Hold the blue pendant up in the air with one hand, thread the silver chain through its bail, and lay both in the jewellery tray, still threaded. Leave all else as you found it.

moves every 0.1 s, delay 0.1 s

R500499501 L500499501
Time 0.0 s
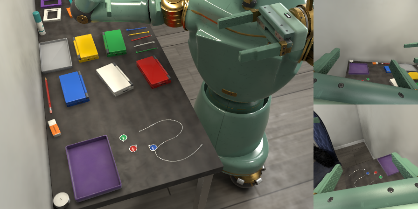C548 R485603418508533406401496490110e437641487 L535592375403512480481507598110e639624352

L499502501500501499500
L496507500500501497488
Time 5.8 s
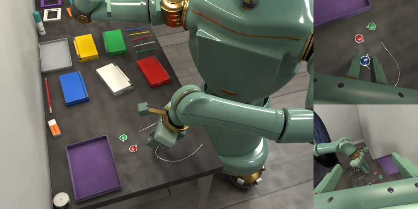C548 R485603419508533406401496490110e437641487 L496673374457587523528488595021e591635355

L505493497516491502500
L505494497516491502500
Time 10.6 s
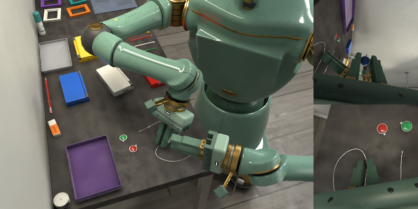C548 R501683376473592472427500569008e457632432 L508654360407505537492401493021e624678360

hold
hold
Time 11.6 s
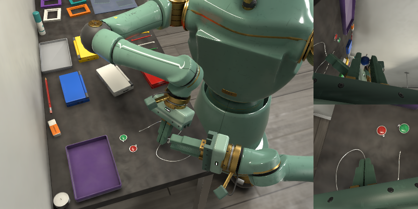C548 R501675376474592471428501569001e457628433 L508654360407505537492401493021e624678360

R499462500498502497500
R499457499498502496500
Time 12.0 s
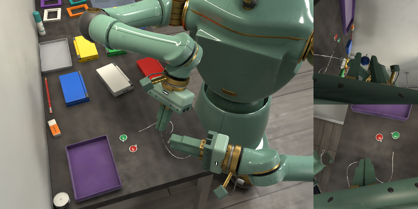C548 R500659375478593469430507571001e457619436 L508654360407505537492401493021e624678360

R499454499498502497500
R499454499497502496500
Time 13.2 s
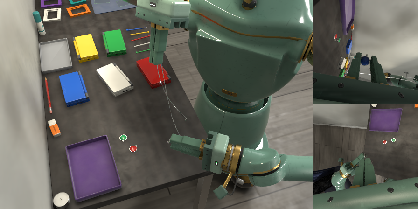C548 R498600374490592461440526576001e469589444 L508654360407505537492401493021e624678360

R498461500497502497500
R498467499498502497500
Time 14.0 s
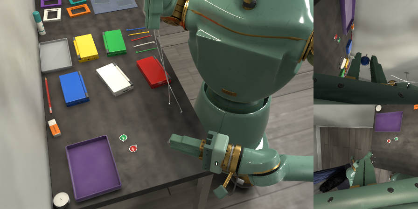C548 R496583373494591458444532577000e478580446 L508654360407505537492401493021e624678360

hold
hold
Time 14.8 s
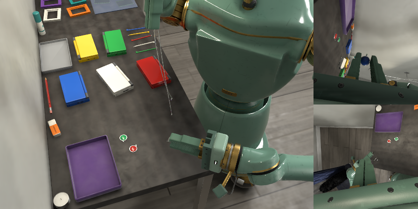C548 R496583373494591458445532577000e478580446 L507654362407505537492401493021e623678360

L489499524
L488499527
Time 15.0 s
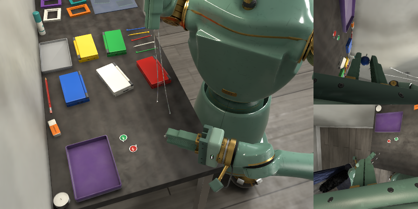C548 R496583373494591458445532577000e478580446 L505654367407505537492401493021e622678360

L489499527
L492499521
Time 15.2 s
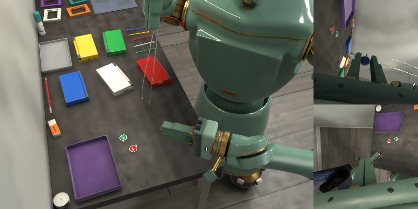C548 R496583373494591458445532577000e478580446 L502654373407505536492401493021e620678360

L495499513
L498499507
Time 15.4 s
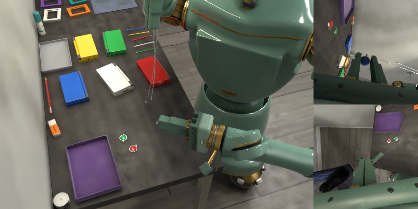C548 R496583373494591458445532577000e478580446 L501654376407505536492401493021e619678360

hold
hold
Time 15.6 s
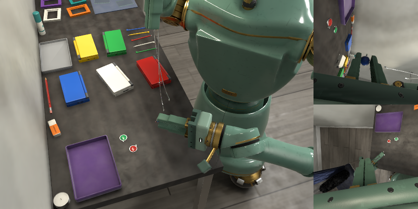C548 R496583373494591458444532577000e478580446 L501654376407505536492401493021e619678360

hold
hold
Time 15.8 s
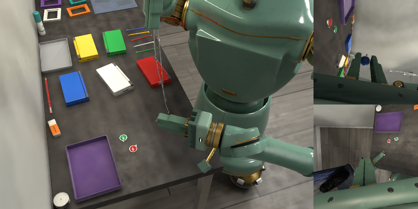C548 R496583373494591458444532577000e478580446 L501654376407505536492401493021e619678360

hold
hold
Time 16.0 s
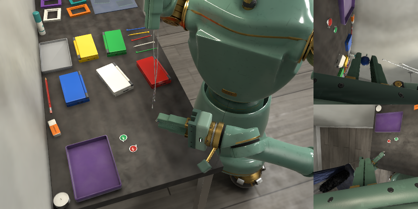C548 R496583373494591458445532577000e478580446 L501654376407505536492401493021e619678360

hold
hold
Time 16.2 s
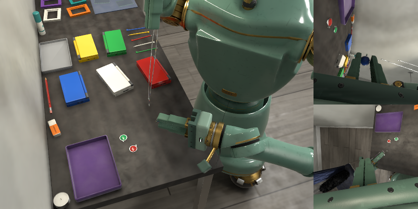C548 R496583373494591458445532577000e478580446 L501654376407505536492401493021e619678360

hold
hold
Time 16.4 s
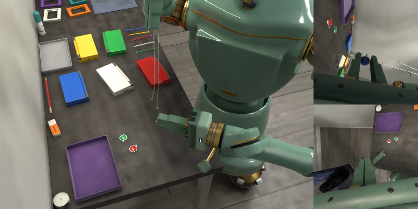C548 R496583373494591458445532577000e478580446 L501654376407505536492401493021e619678360

hold
hold
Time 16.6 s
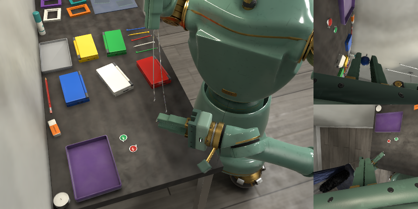C548 R496583373494591458445532577000e478580446 L501654376407505536492401493021e619678360

hold
hold
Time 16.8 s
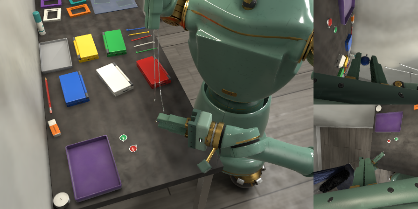C548 R496583373494591458445532577000e478580446 L501654376407505536492401493021e619678360

hold
hold
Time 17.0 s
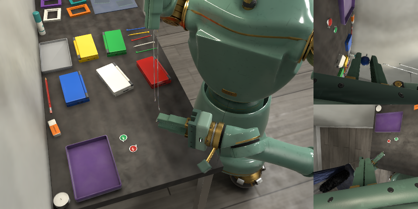C548 R496583373494591458445532577000e478580446 L501654376407505536492401493021e619678360

hold
hold
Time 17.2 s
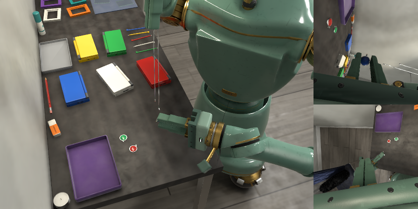C548 R496583373494591458445532577000e478580446 L501654376407505536492401493021e619678360

hold
hold
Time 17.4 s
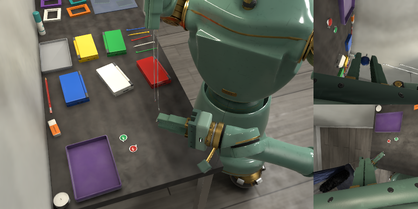C548 R496583373494591458445532577000e478580446 L501654376407505536492401493021e619678360

hold
hold
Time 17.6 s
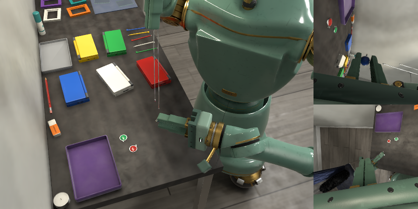C548 R496583373494591458445532577000e478580446 L501654376407505536492401493021e619678360

hold
hold
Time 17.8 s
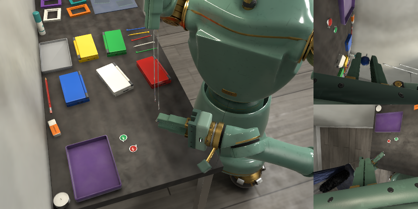C548 R496583373494591458445532577000e478580446 L501654376407505536492401493021e619678360

hold
hold
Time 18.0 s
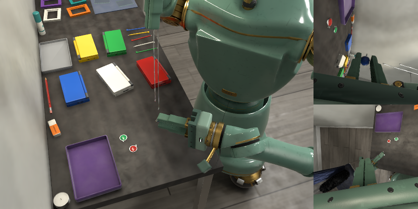C548 R496583373494591458445532577000e478580446 L501654376407505536492401493021e619678360

hold
hold
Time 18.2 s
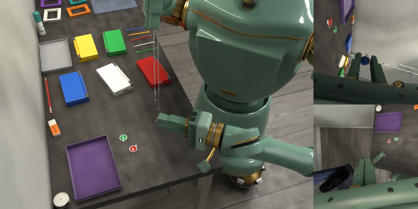C548 R496583373494591458445532577000e478580446 L501654376407505536492401493021e619678360

hold
hold
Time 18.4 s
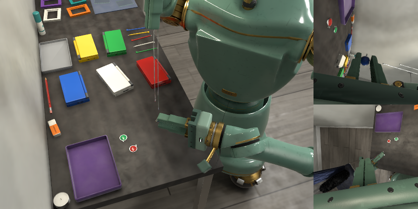C548 R496583373494591458445532577000e478580446 L501654376407505536492401493021e619678360

hold
hold
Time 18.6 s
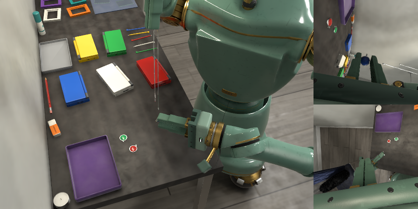C548 R496583373494591458445532577000e478580446 L501654376407505536492401493021e619678360

hold
hold
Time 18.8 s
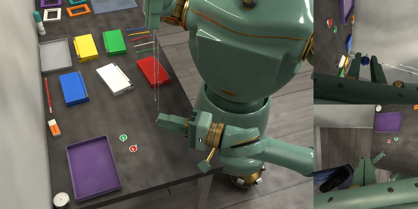C548 R496583373494591458445532577000e478580446 L501654376407505536492401493021e619678360

hold
hold
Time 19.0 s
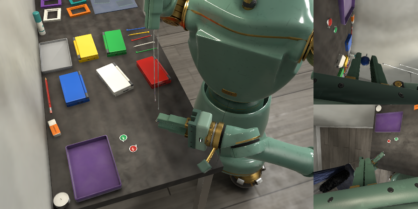C548 R496583373494591458445532577000e478580446 L501654376407505536492401493021e619678360

hold
hold
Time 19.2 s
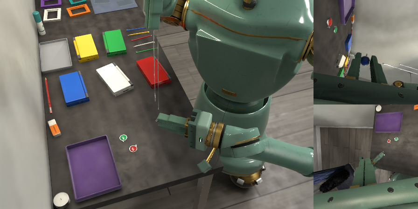C548 R496583373494591458445532577000e478580446 L501654376407505536492401493021e619678360

hold
hold
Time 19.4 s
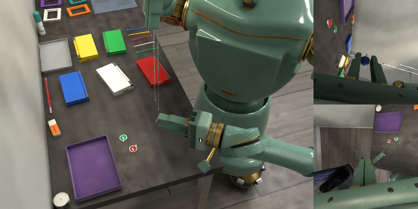C548 R496583373494591458445532577000e478580446 L501654376407505536492401493021e619678360

hold
hold
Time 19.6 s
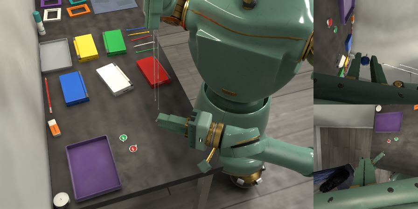C548 R496583373494591458445532577000e478580446 L501654376407505536492401493021e619678360

hold
hold
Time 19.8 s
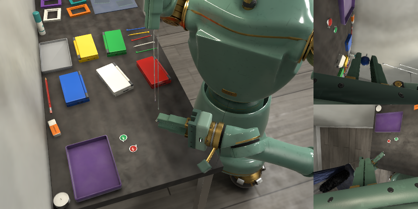C548 R496583373494591458445532577000e478580446 L501654376407505536492401493021e619678360

hold
L501496501
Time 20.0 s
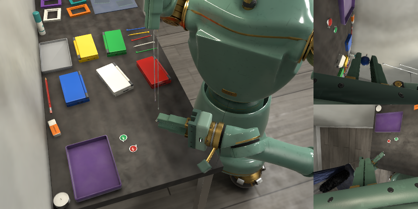C548 R496583373494591458445532577000e478580446 L501654376407505536492401493021e619678360

L502493502
L503490503
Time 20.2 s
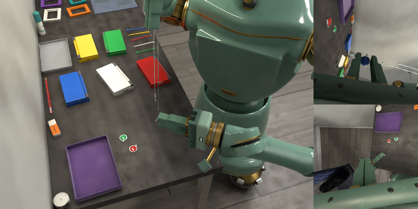C548 R496583373494591458445532577000e478580446 L501653376407505536492401493021e619677360

L503489504
L502488502
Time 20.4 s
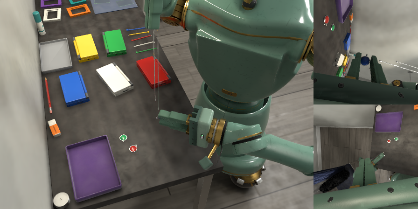C548 R496583373494591458445532577000e478580446 L502650377407505536492401493021e619676359

L501487501
L501489501
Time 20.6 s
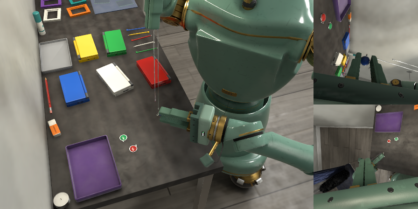C548 R496583373494591458445532577000e478580446 L502648377407505536492401493021e619675358

L500491501
hold
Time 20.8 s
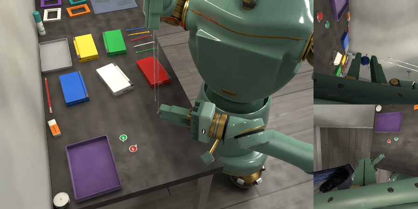C548 R496583373494591458445532577000e478580446 L502646377407505536492401493021e619674358

hold
L501499501
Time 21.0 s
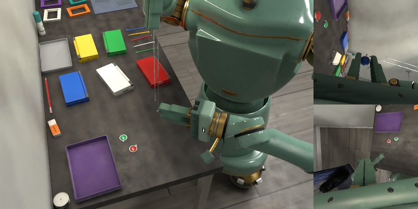C548 R496583373494591458445532577000e478580446 L502646377407505536492401493021e618673358

hold
hold
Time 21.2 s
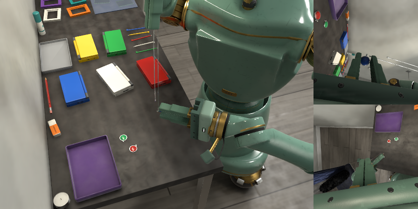C548 R496583373494591458445532577000e478580446 L502646377407505536492401493021e619673358

L501498500
L502497500
hold
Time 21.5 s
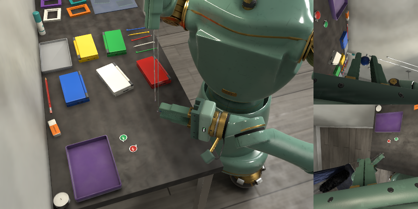C548 R496583373494591458445532577000e478580446 L502645377407505536492401493021e619673357

hold
hold
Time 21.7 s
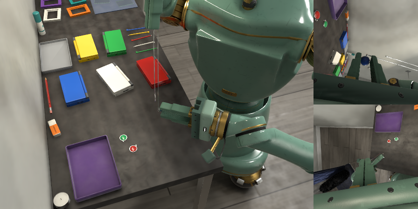C548 R496583373494591458445532577000e478580446 L502645377407505536492401493021e619673357

L500498501
L500496501
L500494501
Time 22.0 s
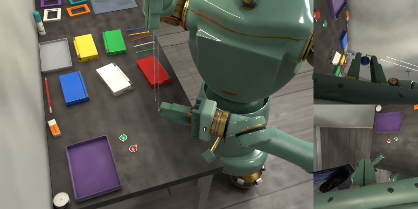C548 R496583373494591458445532577000e478580446 L502644377407505536492401493021e619673357

R500500500 L500492500
R500503500 L500488500
